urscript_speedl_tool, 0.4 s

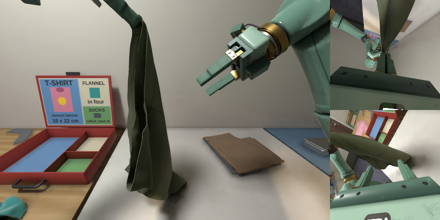R 107 65 292, -74 66 12, 55 49 68, 70. L -63 -68 280, 75 65 13, -17 0 99, 4. Base. Head 0 24. Camera 488, 0 41 91, 100 0 0

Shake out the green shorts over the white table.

speedl(in_tool([-0.080, 0.057, -0.023, 0.15, 0.21, -0.54]), a=5) # right
rq_move(84) # right
speedl(in_tool([0.000, 0.000, 0.000, 0.00, 0.00, 0.00]), a=5) # left
rq_move(243) # left
set_base([0.000, 0.000, 0.000])
set_head([0.00, 0.00])
